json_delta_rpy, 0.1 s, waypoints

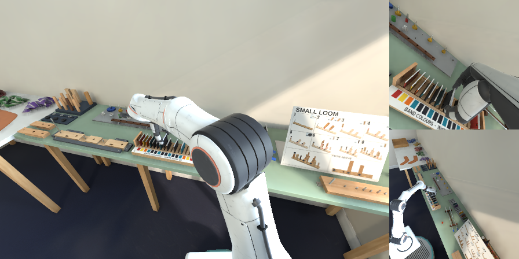R 649 309 101, 0 -7 -100, 97 -25 2, 35, tips 21 26 176, 21 103 178, 9 63 94, -14 59 84, -31 58 76. Camera 28 157 643, 78 -1 -62, -1 -100 0

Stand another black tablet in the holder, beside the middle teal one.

{"arm": {"position": {"x": -0.9, "y": 0.0, "z": -3.3}, "rotation": {"roll": 0.2, "pitch": -0.1, "yaw": 0.0}, "grip": 0.15, "thumb": {"thumb_x": 0.1, "thumb_y": 6.2, "thumb_z": -0.8}, "index": {"index_x": 0.5, "index_y": -6.7, "index_z": -0.9}, "middle": {"middle_x": 0.0, "middle_y": 0.0, "middle_z": -0.1}, "ring": {"ring_x": -0.3, "ring_y": 0.4, "ring_z": -0.5}, "little": {"little_x": 0.7, "little_y": -0.1, "little_z": 0.0}}}
